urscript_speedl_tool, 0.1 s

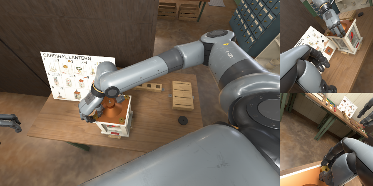R -192 530 217, -3 100 -3, -82 -4 -57, 14, tips 17 31 123, 25 60 124, 6 62 124, -14 43 56. L -434 427 110, 0 100 -1, -60 -1 -80, 45, tips 17 -16 123, 26 -77 125, 6 -77 125, -13 -40 66. Base. Head -23 57. Camera 1594, 0 84 54, 100 0 0

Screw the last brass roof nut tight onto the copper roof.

speedl(in_tool([0.000, 0.000, 0.000, -0.02, -0.04, 1.08]), a=5) # right
rq_move(255) # right
set_thumb([0.000, 0.000, 0.000]) # right
set_index([0.000, 0.000, 0.000]) # right
set_middle([0.000, 0.000, 0.000]) # right
set_ring([0.000, 0.000, 0.000]) # right
speedl(in_tool([0.000, 0.000, 0.000, 0.00, 0.00, 0.00]), a=5) # left
rq_move(137) # left
set_thumb([0.000, 0.000, 0.000]) # left
set_index([0.000, 0.000, 0.000]) # left
set_middle([0.000, 0.000, 0.000]) # left
set_ring([0.000, 0.000, 0.000]) # left
set_base([0.000, 0.000, 0.00])
set_head([0.00, 0.00])
